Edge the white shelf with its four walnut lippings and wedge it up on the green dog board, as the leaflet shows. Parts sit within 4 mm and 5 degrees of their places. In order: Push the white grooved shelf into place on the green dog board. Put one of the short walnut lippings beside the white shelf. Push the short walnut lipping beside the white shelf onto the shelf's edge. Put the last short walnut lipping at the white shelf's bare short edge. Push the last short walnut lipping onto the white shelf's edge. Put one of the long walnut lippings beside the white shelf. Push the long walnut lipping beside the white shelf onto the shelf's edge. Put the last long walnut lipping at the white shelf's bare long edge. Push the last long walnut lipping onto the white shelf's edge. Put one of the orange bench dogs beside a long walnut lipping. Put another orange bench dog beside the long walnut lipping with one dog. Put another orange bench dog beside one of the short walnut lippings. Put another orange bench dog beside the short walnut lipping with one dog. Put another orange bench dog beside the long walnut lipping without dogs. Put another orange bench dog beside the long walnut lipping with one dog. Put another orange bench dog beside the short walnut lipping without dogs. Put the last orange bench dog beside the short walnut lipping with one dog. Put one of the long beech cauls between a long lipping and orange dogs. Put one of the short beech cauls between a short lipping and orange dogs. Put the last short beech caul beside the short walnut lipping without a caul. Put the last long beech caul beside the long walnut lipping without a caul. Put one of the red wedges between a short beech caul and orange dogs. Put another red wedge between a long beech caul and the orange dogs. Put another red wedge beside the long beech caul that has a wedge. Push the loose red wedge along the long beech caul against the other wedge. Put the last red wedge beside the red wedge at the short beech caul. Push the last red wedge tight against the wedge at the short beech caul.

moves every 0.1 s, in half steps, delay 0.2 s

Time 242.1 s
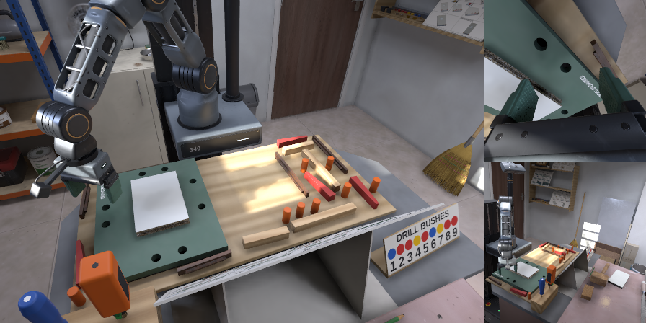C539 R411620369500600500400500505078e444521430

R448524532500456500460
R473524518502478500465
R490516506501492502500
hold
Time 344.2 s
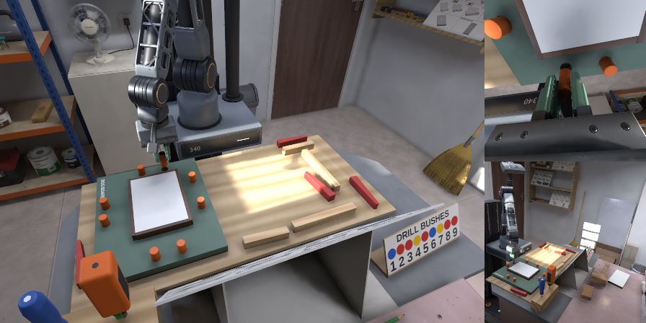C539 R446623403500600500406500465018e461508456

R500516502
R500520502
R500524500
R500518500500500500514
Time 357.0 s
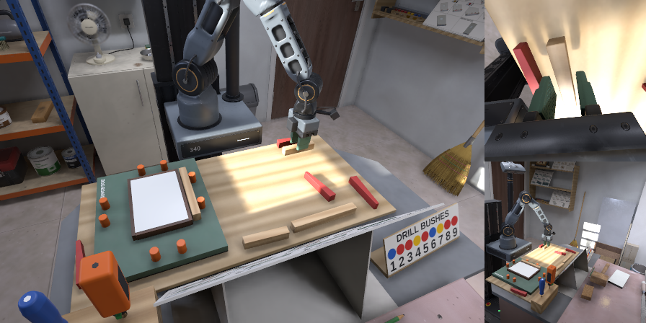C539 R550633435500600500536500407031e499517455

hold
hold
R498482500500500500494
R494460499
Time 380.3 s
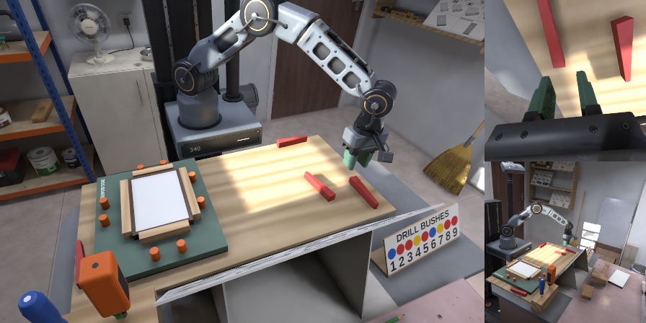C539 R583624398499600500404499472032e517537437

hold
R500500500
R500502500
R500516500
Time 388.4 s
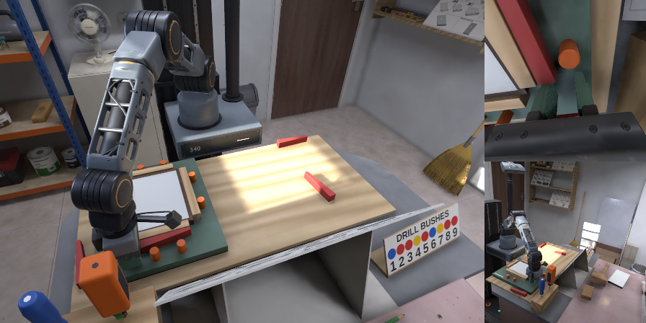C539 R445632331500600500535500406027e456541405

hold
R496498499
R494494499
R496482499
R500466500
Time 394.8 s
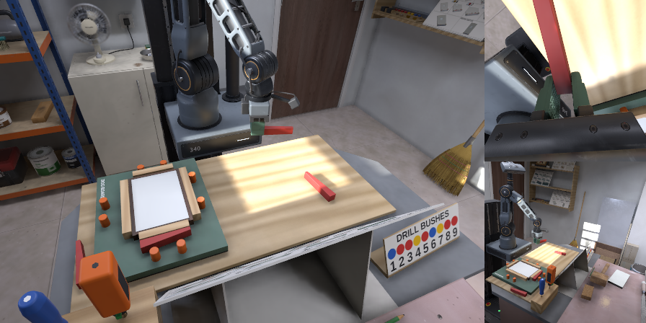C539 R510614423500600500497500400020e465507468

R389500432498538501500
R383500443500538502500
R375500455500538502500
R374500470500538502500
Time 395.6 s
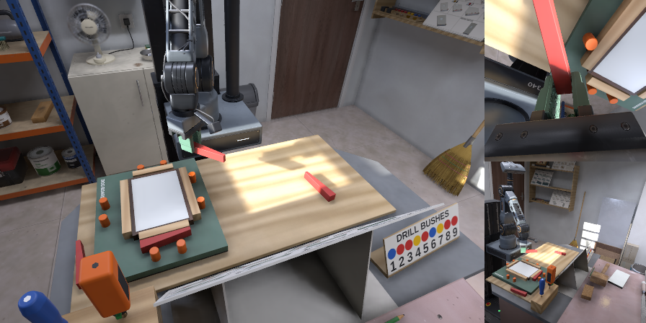C539 R461613404501600500445501416020e465507469

R408502474501534502500
R396504457501538502500
R385510450501542502500
R383514449500544502500
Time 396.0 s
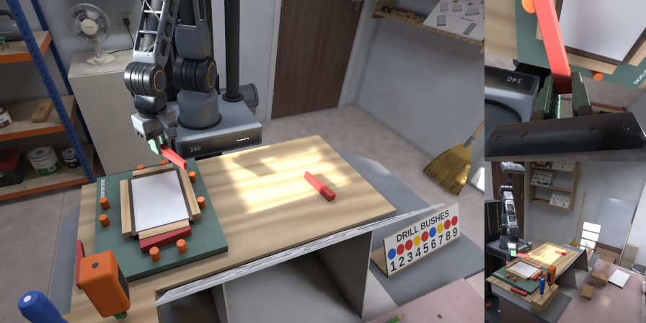C539 R444613401501600500428501430020e463507464

R394524454500538502500
R409532460500532502500
R441536472500522502500
R471534486
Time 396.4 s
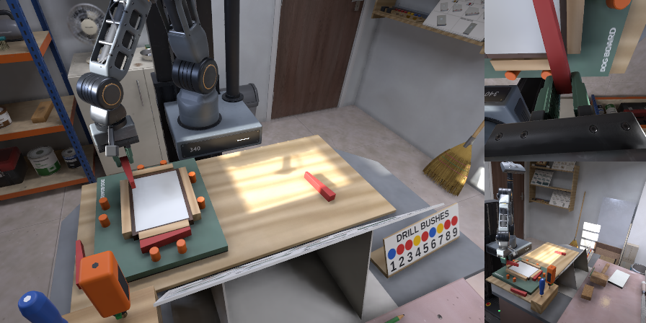C539 R421617392501600501412501453020e454510449

R491522496500504502500
hold
hold
hold
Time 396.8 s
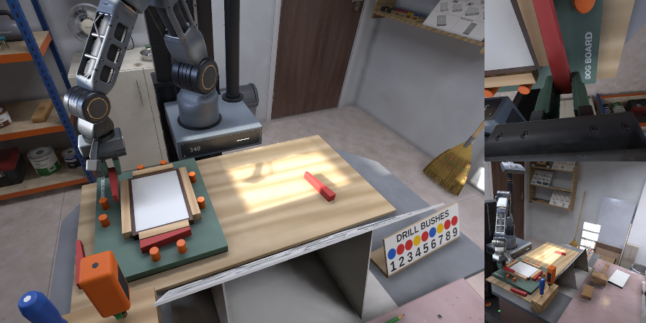C539 R416623389500600500408500460020e448514442

R500512498
R499526498
R500534498
R500534500
R503526503
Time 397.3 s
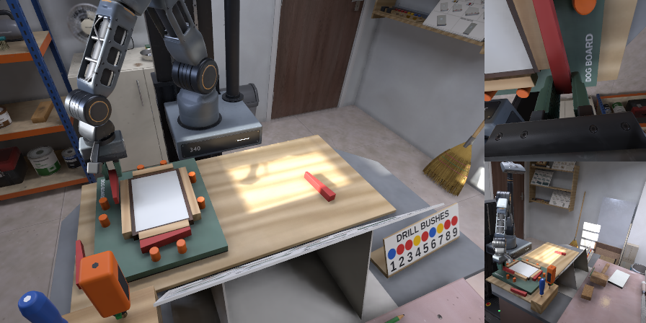C539 R416625389500600500408500460020e447515440

R504516501
hold
R500502500500500500514
R500500500500500500507
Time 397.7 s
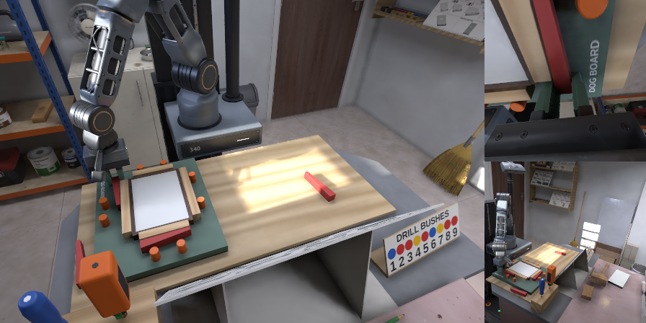C539 R416631389500600500408500460020e445517437

hold
hold
hold
hold
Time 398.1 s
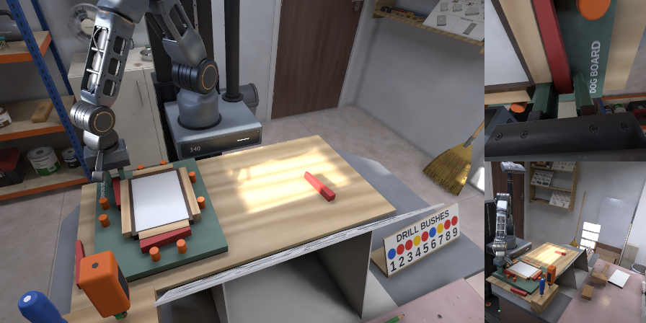C539 R416631389500600500408500460027e445517437

R500500500
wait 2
R494500515
R489500528
R482500529
R481500518500504500500
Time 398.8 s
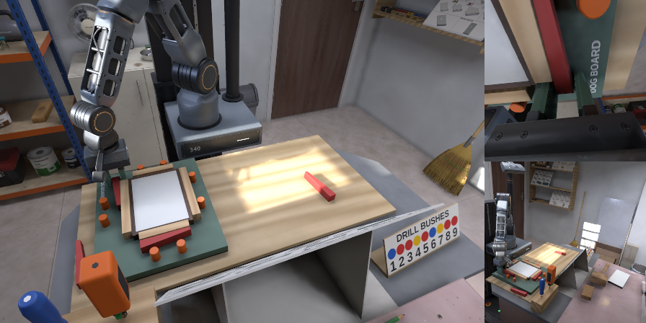C539 R415631391500600500408500460027e445516438

R478502505500508500500
R477502492500508500500
R488500481500506500500
R503500472
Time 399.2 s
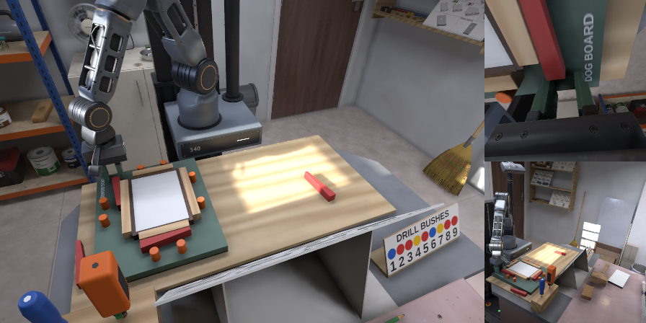C539 R412631394500600500407500462027e444516439

R513500466
R516500463
R516500461
R516500463
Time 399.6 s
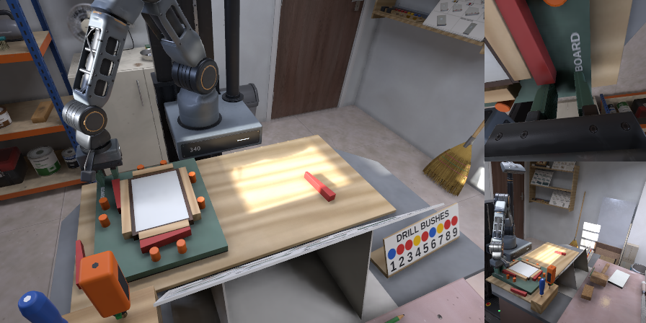C539 R412632388500600500406500465027e443518435

R512500468
R511500474
R508500484
R504500491
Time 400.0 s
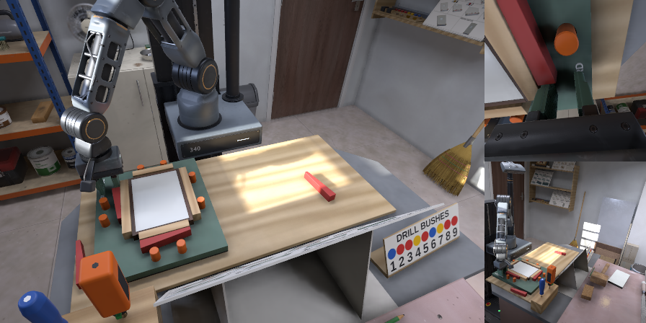C539 R414631381500600500406500465027e444519432

hold
R500500498
hold
hold
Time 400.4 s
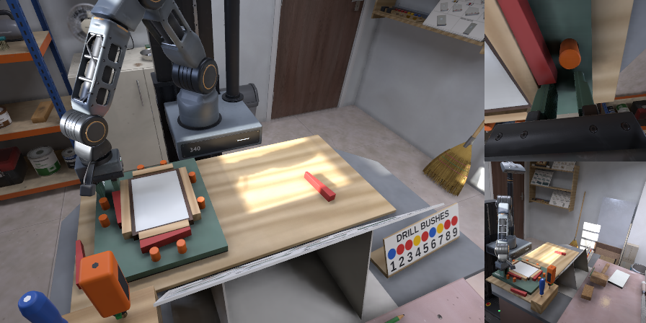C539 R416631379500600500406500465027e444520431

R500498502
R499496506
R499482506
R498466501
R498456493
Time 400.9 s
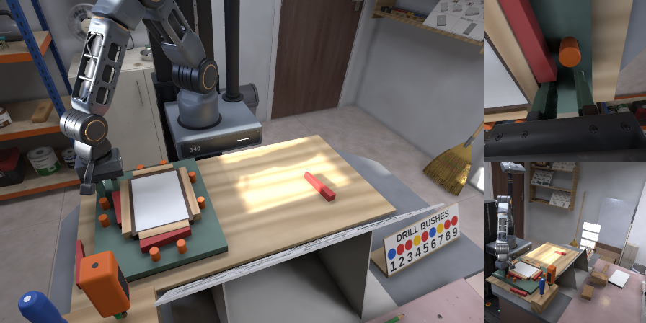C539 R415631379500600500406500465027e444520431

R500456484500498500500
R501466455500496500500
R503478422500494500497
R502490395500492500507
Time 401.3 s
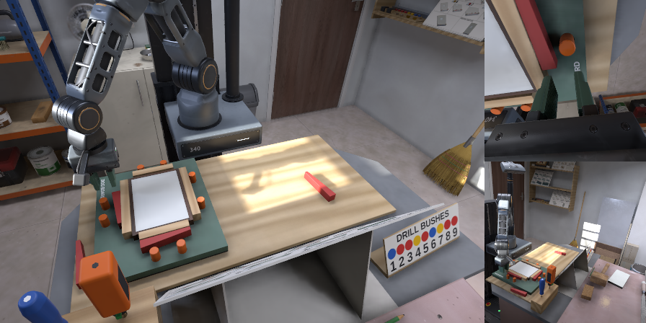C539 R415621375499600500407499464027e447518434

R502496381500490500500
R503498375500490500500
R505504375498490500500
R505512386498492500500
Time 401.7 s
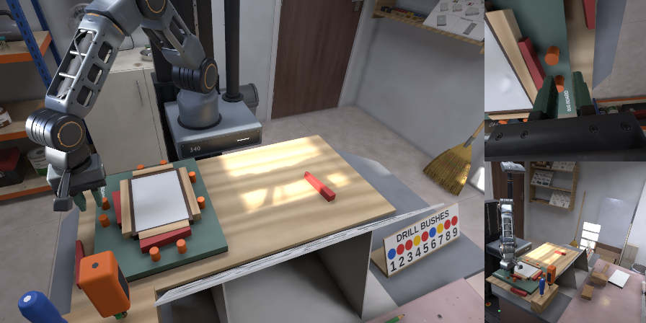C539 R416620352499600501409500458024e445527420

R504518404498492500500
R502524435
R501526465
R499516487
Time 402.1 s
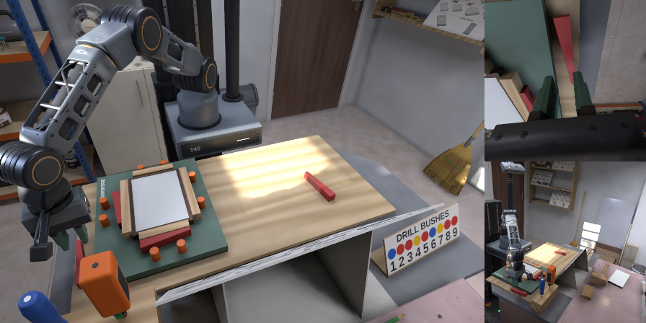C539 R417623332500600501412500453024e443542407

R499506498
hold
hold
hold
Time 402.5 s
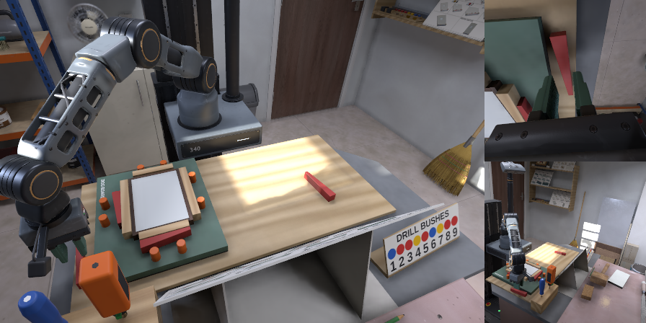C539 R417625331500600500412500453024e443544406

hold
hold
hold
R498500501
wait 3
R500516498
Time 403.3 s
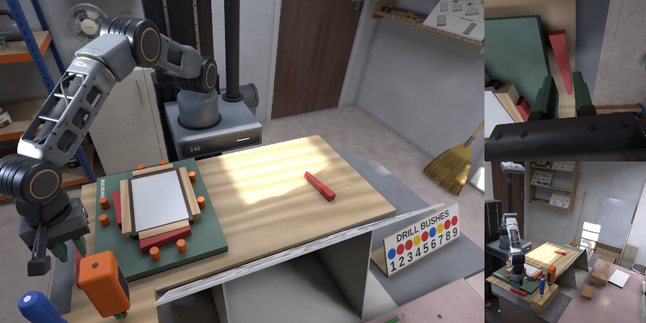C539 R416625331500600500412500453024e443544406

R500532498
R502546499
R502546500
R502538500
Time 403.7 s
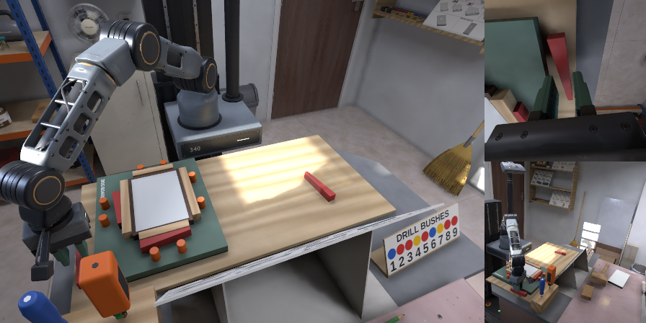C539 R416631330500600500412500453024e442546404

R500524500500500500486
R500512500
hold
hold
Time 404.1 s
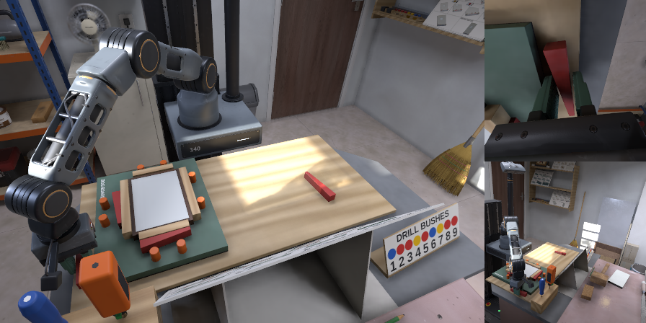C539 R417637331500600500412500453019e442549403

R500500500
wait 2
R500486500
R502466500
R508440502
R517426506500502500500
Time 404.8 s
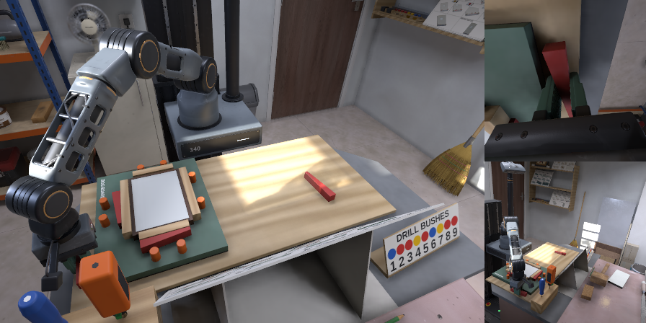C539 R417636331500600500412500453016e442549403

R534432511500504500500
R552452515502506500500
R565478519502508500500
R567500521500508500500
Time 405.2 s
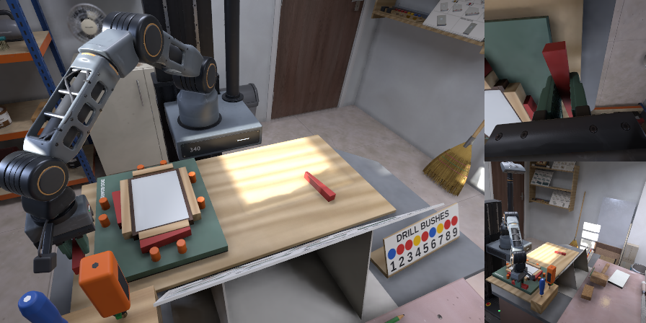C539 R422622332500600500411499455016e447539409

R551516517
R529522509500502498500
R508516502500502498500
hold
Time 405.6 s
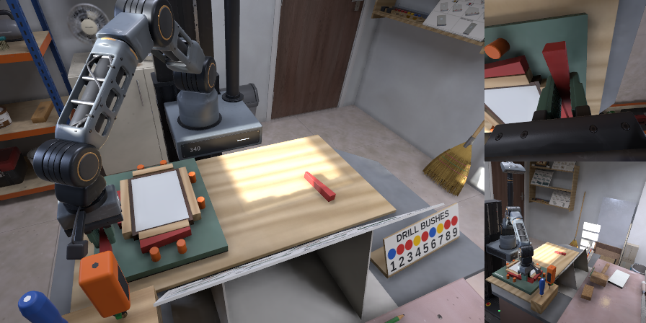C539 R433621335499600500409499459016e451535411

hold
R500498500
R502500500
R502512500
R502524500502500500500
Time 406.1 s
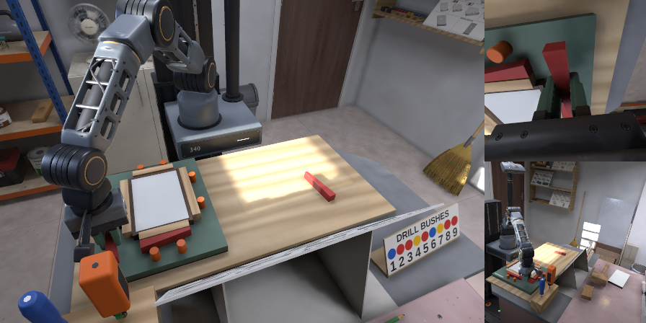C539 R434623336500600500409500460016e451535410

R500532500
R500532500
R498526500
R496516499
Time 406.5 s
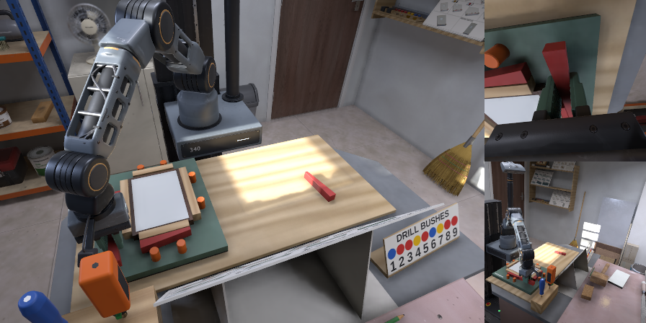C539 R434628336500600501409500459016e451537408

hold
R498502500500500500515
R498500500500500502511
hold
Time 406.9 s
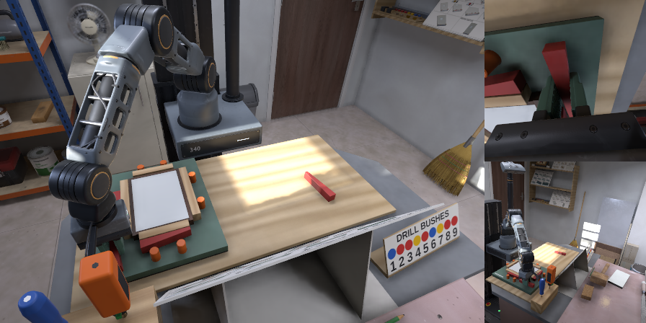C539 R434631336500600501409500459016e451539408

hold
hold
hold
hold
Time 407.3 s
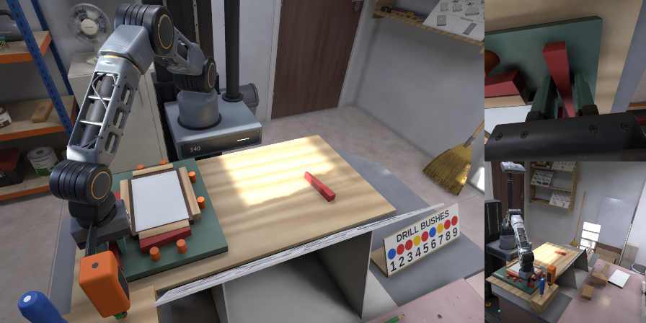C539 R433631336499600500409499459027e451538408

hold
R508500484
R517500465
R524502448
R527502443
R528500441
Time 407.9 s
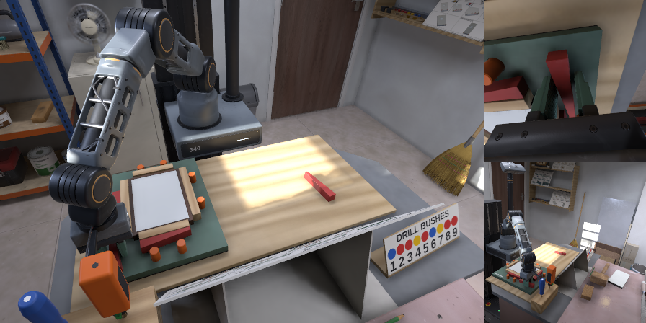C539 R435631332499600500409499460027e451541406

R525500444
R510500459500502500500
R494502474500506500500
R480500482498508500500
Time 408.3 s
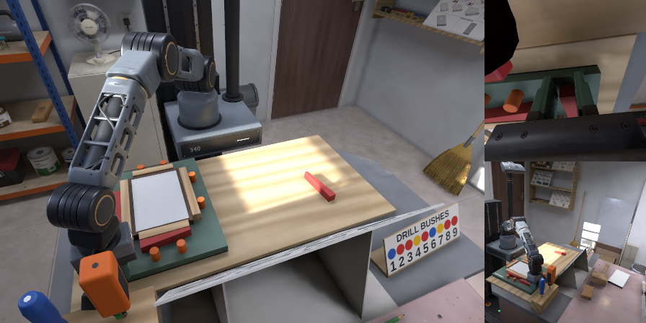C539 R441632319499600501408499460027e454553398

R471500491498508500500
R475500510
R480500528
R484500539
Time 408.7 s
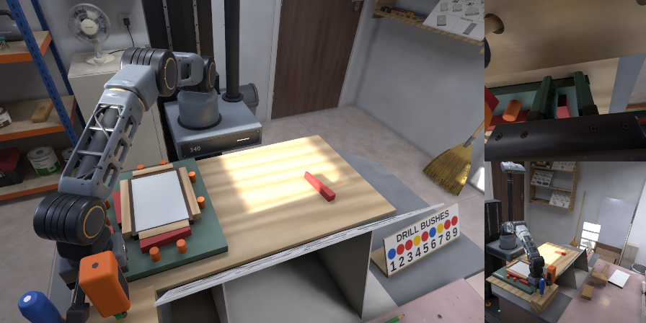C539 R437632317499600500407499465027e452556397

R483500543
R482500545
R482498545
R482500545
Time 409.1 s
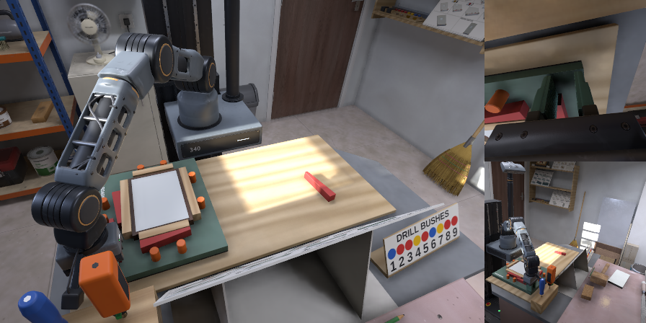C539 R433632325499600500407499464027e450547402

R482500545
R482500545
R483500543
R483500541
